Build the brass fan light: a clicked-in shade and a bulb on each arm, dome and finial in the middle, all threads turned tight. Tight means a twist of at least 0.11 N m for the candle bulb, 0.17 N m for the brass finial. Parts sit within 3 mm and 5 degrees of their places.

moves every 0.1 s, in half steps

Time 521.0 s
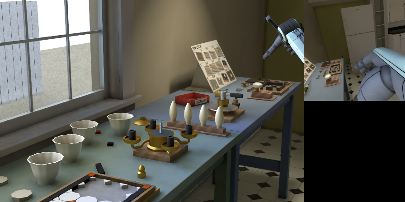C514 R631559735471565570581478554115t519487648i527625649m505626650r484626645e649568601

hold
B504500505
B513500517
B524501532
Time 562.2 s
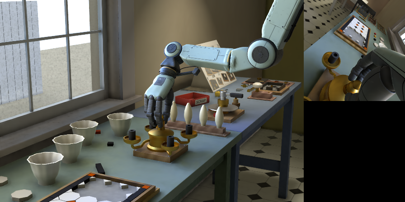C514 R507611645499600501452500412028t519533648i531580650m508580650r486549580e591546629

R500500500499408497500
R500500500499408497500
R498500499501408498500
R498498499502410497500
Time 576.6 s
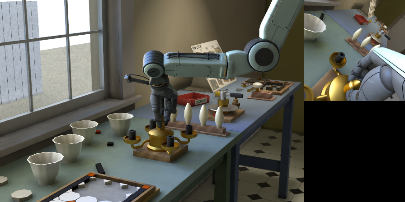C514 R507611644499600500536500593016t519539648i530576650m508573649r486552567e586547611

Rt501513496i499493498m500495498
R499498502500496500500t499500500i499500500m501500500
Rt500499500i499501500m501501500
R500500500i500501500
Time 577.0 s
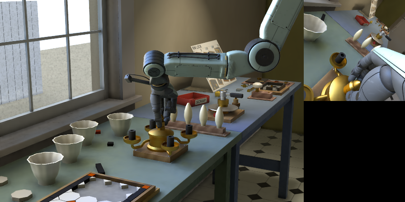C514 R507611644499600500534500594020t518537649i530577650m508575649r486552567e586547611

R500500500498494499500t501501500i500501500m500501500
R500500500499488497500t501500500i500502500m500501500
R500500500500468500500t501498499i500504500m500504500
R501502498500436500500t500497499i500503500
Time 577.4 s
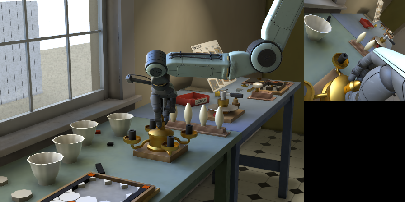C514 R506611644500600500522500597023t519536648i530579650m508577649r486552567e590548611

R503500499500420500500i500501500
R504498501502418501500t500499500i500499500r500500501
R504500501501422503500t500499501r500498505
R502502501499428502500r500499506
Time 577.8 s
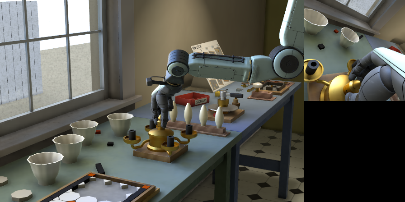C514 R507611644500600500463500593027t519533648i530580650m508579649r486551569e608553611

R500500500499432502500i501500500r500499506
R500500500501436503500r500499506
R502500501502442501500t501500500r500498505
R502500501500446500500r500499504
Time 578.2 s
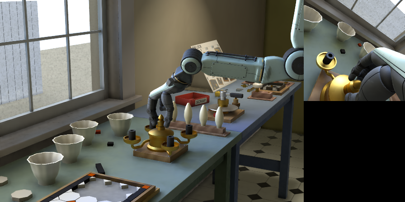C514 R507611644500600501424500565028t519532649i531580650m508579649r487549577e617554611

R502500501499448502500
R502502501499450502500
R499500502500450500500
R499498502500450500500
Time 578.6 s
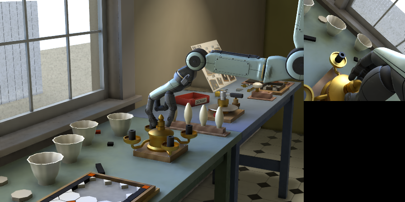C514 R507611644500600501405500531028t520533649i531580650m508579649r486549579e619554611

R500500500500450500500
R502502501500448500500
R502500501498446499500
R499498502498444499500
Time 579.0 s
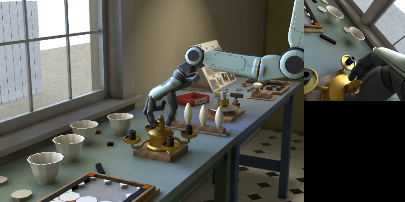C514 R507611644500600500400500492028t520533649i531580650m508579649r486549579e614553614

R499500502500440500500
R499500502500434500500
R499500502498428499500
R501500503499424497500
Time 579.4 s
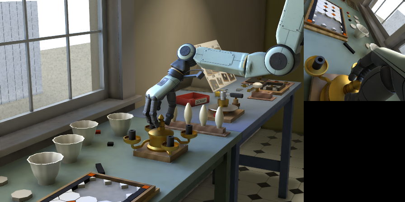C514 R507611645499600500416499445028t520533649i531580650m508579649r486549579e604551621

R499502502501418498500
R499502502501412498500
R500500500499408497500
R500498500499408497500
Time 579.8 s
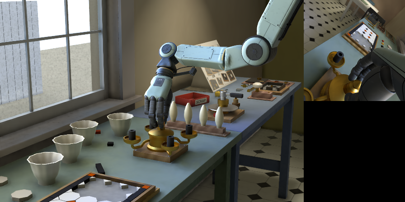C514 R507612645499600501459500409028t520533649i531580650m508579649r486549579e586544632

R499498502499408497500
R498500499502408497500
R498500499502408497500
R499498497501410498500
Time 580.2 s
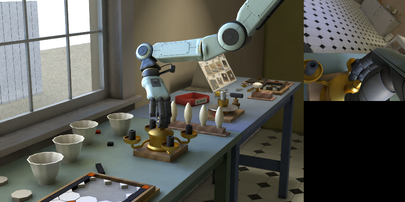C514 R506612645499600500535500406028t520533649i531580650m508579649r486549579e566532637

R501498498501410498500
R501500498504408498500
R498498499504412498500
R498498499502446497500
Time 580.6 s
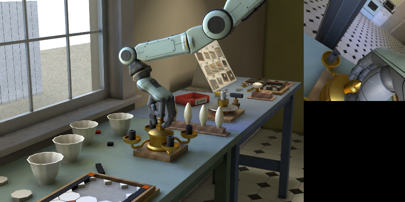C514 R506611645499600499586501449028t520533649i531580650m508579649r486549579e554523632

R501498498502482497500
R502498501503496499500
hold
hold
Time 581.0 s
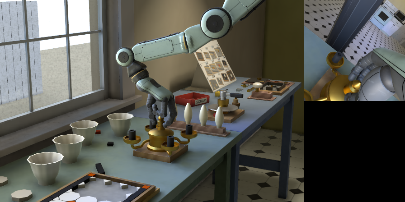C514 R506611645500600500590500456028t520533649i531580650m508579649r486549579e553523631

R500500500500502500500t500502500i500498500m500499500
R500502500500504500500t500505500i500495500m500496500
Rt500505500i500495500
R500500500500504500500t500505500i500495500m500496500
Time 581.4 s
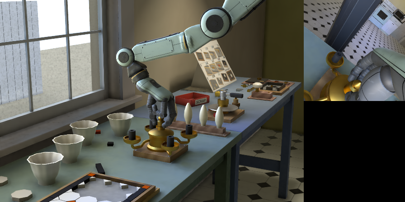C514 R506612645500600500589500455021t520536649i531576650m508576649r486549579e553522631

R500498500500510500500t500499500i500499500m500496501
R500500500500520500500t502517494i498491497m500493497r500500499
R500500500500548500500t504534487i497483494m499486493r500500496
R500500500500576500500t505540482i497481492m499483491
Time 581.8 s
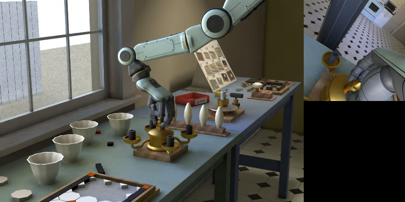C514 R506612645500600500579500438017t520538648i531574650m508574649r486549578e555523634

R502500501500588500500i497481492m499484492r500500497
R503500502499590502500t504538483i497480492r500500497
R504498501499590502500t504537484i497480493r500500497
R503500499500590500500t504534486i497481494m499484493r500501497
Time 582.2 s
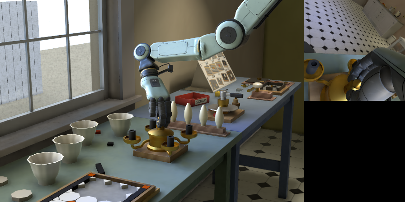C514 R506612645500600500522500403016t519539648i532574650m508574649r487549573e569534637

R503500499500592500500t505532487i496483494m499485493r500501497
R503500499501592503500t504530488i497484494m499487494r500501497
R504500498501592503500t504526491i497486495m499488495r500501497
R502500497501590503500t504525491m499489495
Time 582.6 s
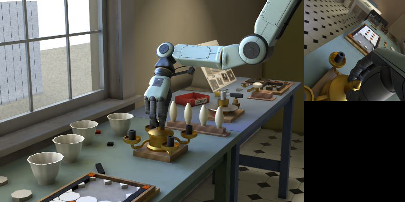C514 R507612645501600500454500411017t519538648i531574650m508574649r486550569e589546630

R501500498501588503500t504524492i497488496m499490496r500501498
R501500498502582501500t504524492i498488496
R501500498502576501500t504526491i498486495m500489495
R501500498502570501500
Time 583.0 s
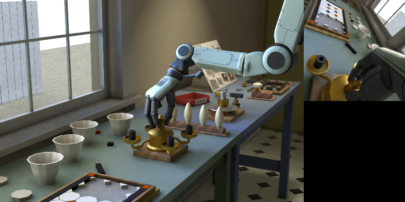C514 R507612645501600499411500455017t519538648i531574650m508574649r486551567e606552620

R501500498502566501500t504528490i498485495m500488495
R501500498502562501500
R499500497503558502500
R499500497502554501500
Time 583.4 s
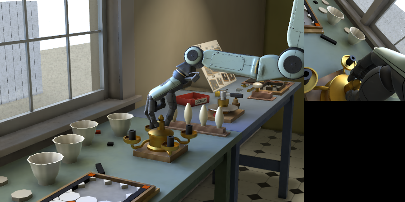C514 R507612645500600499400500502017t519538648i531574650m509574649r486551567e615553613

R499500497502552501500t504527490i497486495
R499500497503550499500
R499500497503548499500
R499500497503548499500
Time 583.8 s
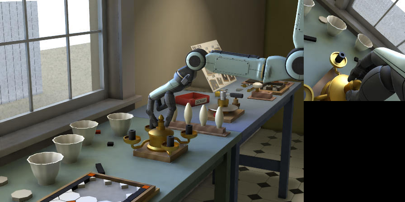C514 R507612645500600499408500539017t519538648i531574650m509574649r486551567e619554611

R499500497503550499500
R498500499501552498500
R498500499501554498500
R498500499503558499500
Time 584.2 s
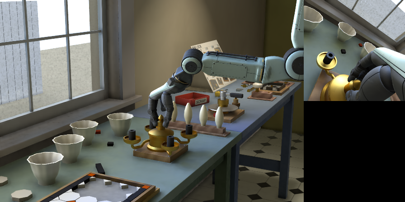C514 R507612644500600499430500572017t519538648i531574650m509574649r486551567e616554611

R498500499503564499500
R498500499501566498500
R498500499501572498500
R498500499501576498500
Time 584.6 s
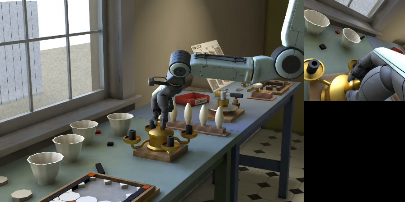C514 R507612644499600500475500597017t519538648i531574650m509574649r486551567e605552611

R497500501501580498500
R497500501499586497500
R497498501499568497500
R497498501501532496500
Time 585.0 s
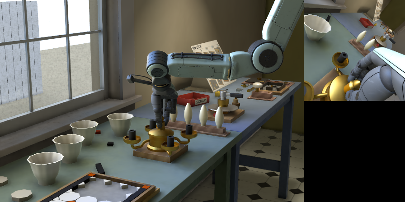C514 R507612644499600500532500595017t519538648i531574650m509574649r486551567e587547611

hold
R500498500
hold
Rt502514496i499493498m499494497
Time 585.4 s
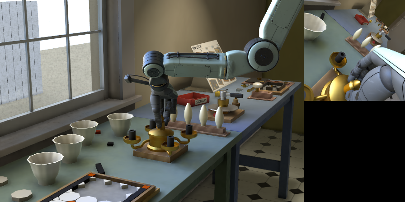C514 R507612644500600500535500594017t519538648i531574650m509574649r486551567e586547611

R500498500500498500500t499500500i500499500m500499500
Rt500499500i500501500m500501500
R500500500500498500500
R500500500500494500500t500500499i500501500m500501500
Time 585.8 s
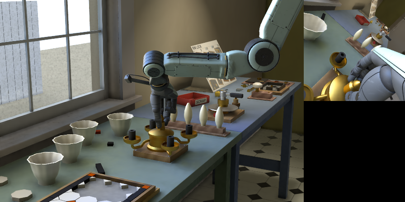C514 R507612644500600500534500594021t519536649i531576650m508575650r486551567e586547611

R500500500500490500500m500501500
R500500500500470500500t500497500i500504500m500504500
R500500500500440500500t500496500
R503500499500420500500r500499501
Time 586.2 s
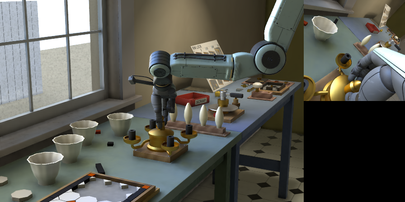C514 R506612644500600500510500600027t519533648i531579650m508579650r486551567e594549610

R504500501502418501500t500499500r500498506
R504500501501422503500r500497508
R502500501499428502500r500498508
R500500500499434502500r500500506
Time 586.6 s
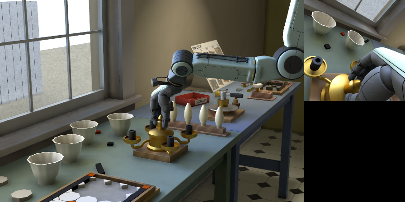C514 R507612644501600500452500588029t519532648i531580650m508580650r487548575e611553611

R500500500501438503500
R502500501501442503500r500500502
R502500501500446500500
R500500500500448500500r500500501
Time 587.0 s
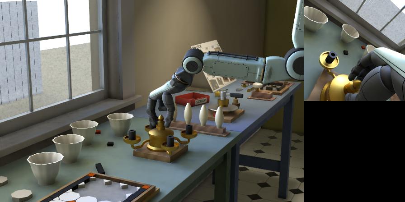C514 R507612644500600500419500559029t519532648i531580650m508580650r487548579e618554611

R500500500499448502500
R499500502499450502500
R501500503500452500500
R501500503500450500500
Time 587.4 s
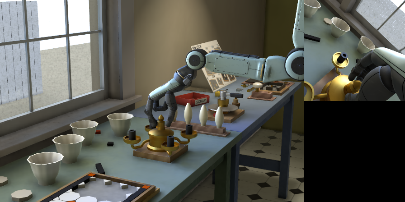C514 R507612644500600500403500524029t519532648i531580650m508580650r487549580e618554611

R500500500500448500500
R500500500500446500500
R499500502500444500500
R501500503498440499500
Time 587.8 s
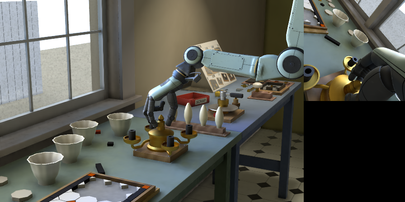C514 R507612645500600501401500483029t519532648i531580650m508580650r487549580e613553615

R501500503498436499500
R499500502500430500500
R499500502501424498500
R499500502499418497500
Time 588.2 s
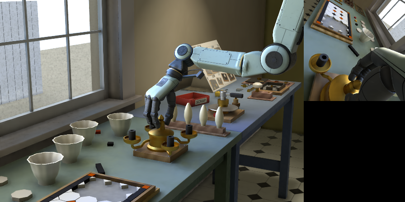C514 R507612645499600501423500436029t519532648i531580650m508580650r487549580e601550623

R499500502499414497500
R499500502501410498500
R500500500501408498500
R500500500499408497500
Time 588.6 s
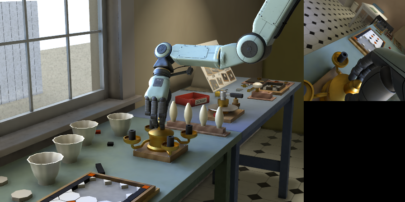C514 R507612645499600501480500402029t519532648i531580650m508580650r487549580e582542633

R498500499499408497500
R498498499502408497500
R499498497502408497500
R499498497502410497500
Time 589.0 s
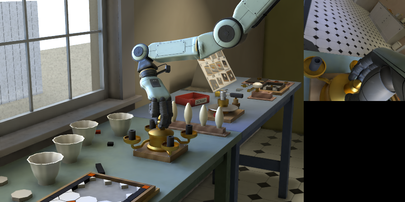C514 R506612645499600499547500412029t519532648i531580650m508580650r487549580e563529637

R500498500503408499500
R501498498503408499500
R501500498504438498500
R501500498502476497500
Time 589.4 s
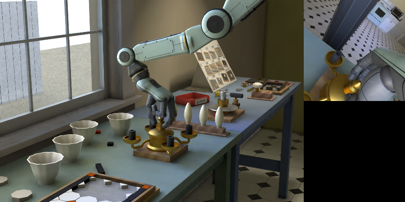C514 R506612645499600499589500454029t519532648i531580650m508580650r487549580e553523631

hold
hold
hold
R500500500
